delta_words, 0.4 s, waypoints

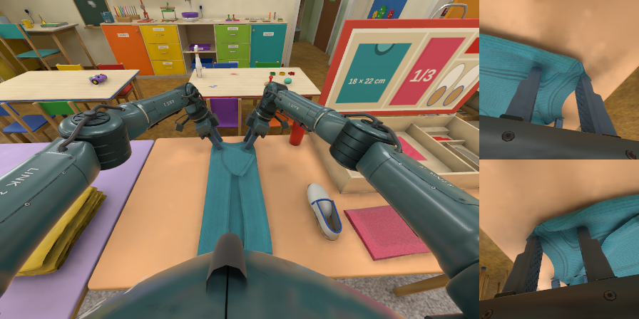R 30 429 521, -40 92 -5, 5 -3 -100, 38. L -79 429 519, 41 91 -2, -5 4 100, 37. Base. Head -3 45. Camera 446, 0 71 71, 100 0 0

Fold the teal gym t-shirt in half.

R down 4 near 4 tipright 1 close 13 L down 4 near 4 tipaway 0 close 11 B500500500 E501500
